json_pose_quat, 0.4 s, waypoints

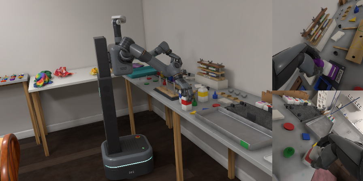R 367 -682 81, 0 0 -100, 28 -96 0, 47, tips 16 14 124, 26 77 125, 6 77 124, -13 40 62. L 540 -32 146, 0 0 -100, -92 38 0, 27, tips 17 -25 123, 26 -69 124, 6 -69 125, -14 -43 57. Base. Camera -246 -2224 669, 17 94 -29, 97 -21 -10
{"right": {"position": [0.367, -0.682, 0.081], "rotation": [0.002, -0.990, -0.140, 0.001], "gripper": 0.047, "thumb": [0.016, 0.014, 0.124], "index": [0.026, 0.077, 0.125], "middle": [0.006, 0.077, 0.124], "ring": [-0.013, 0.040, 0.062]}, "left": {"position": [0.540, -0.032, 0.146], "rotation": [0.002, 0.555, -0.832, -0.002], "gripper": 0.027, "thumb": [0.017, -0.025, 0.123], "index": [0.026, -0.069, 0.124], "middle": [0.006, -0.069, 0.125], "ring": [-0.014, -0.043, 0.057]}, "base": [0.000, 0.000, 0.000]}

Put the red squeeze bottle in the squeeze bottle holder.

{"right": {"position": [0.377, -0.659, 0.128], "rotation": [-0.002, -0.987, -0.159, 0.001], "gripper": 0.032, "thumb": [0.018, 0.030, 0.122], "index": [0.025, 0.069, 0.124], "middle": [0.006, 0.068, 0.122], "ring": [-0.013, 0.040, 0.059]}, "left": {"position": [0.539, -0.032, 0.138], "rotation": [0.000, 0.548, -0.837, -0.003], "gripper": 0.013, "thumb": [0.019, -0.042, 0.119], "index": [0.025, -0.059, 0.122], "middle": [0.006, -0.062, 0.123], "ring": [-0.013, -0.043, 0.057]}}
